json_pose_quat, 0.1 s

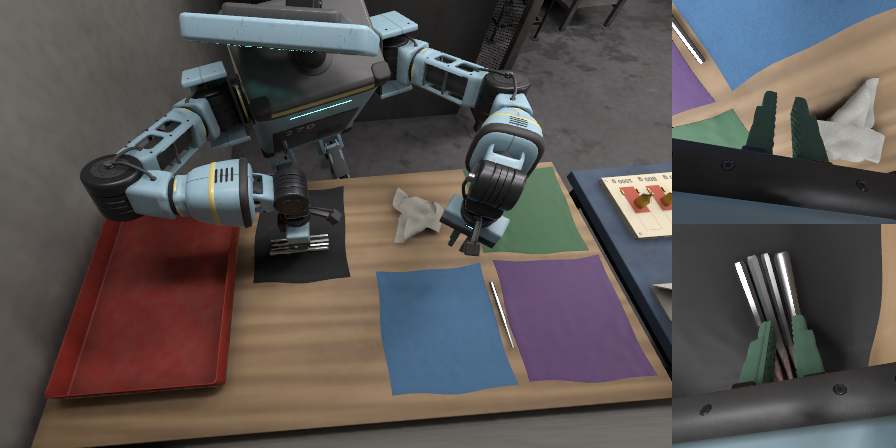R 436 -160 888, 0 0 -100, 95 -31 1, 17. L 617 150 959, 1 -1 -100, -84 -54 0, 15. Base. Camera 819 -199 1597, -48 16 -86, 38 92 -4
{"right": {"position": [0.436, -0.160, 0.888], "rotation": [0.002, 0.810, 0.587, 0.001], "gripper": 0.017}, "left": {"position": [0.617, 0.150, 0.959], "rotation": [0.001, 0.877, -0.480, 0.004], "gripper": 0.015}, "base": [0.000, 0.000, 0.000]}

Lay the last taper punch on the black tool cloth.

{"right": {"position": [0.439, -0.163, 0.922], "rotation": [0.002, 0.806, 0.592, 0.001]}}
